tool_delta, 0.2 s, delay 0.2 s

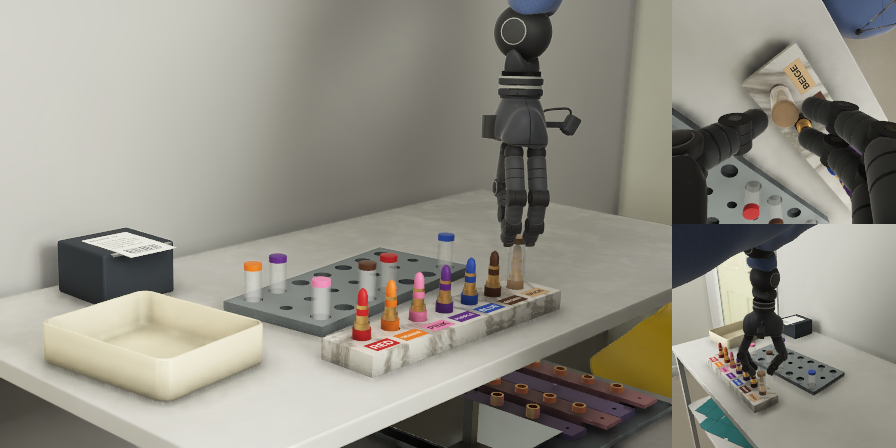R 252 359 1488, 0 100 -10, 10 -10 -99, 28, tips 0 -26 177, 15 25 178, -15 25 179. Camera 472, 1 24 97, 100 -2 0

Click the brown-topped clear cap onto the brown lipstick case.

R422502491501501504494t500504499i500497499m500496499
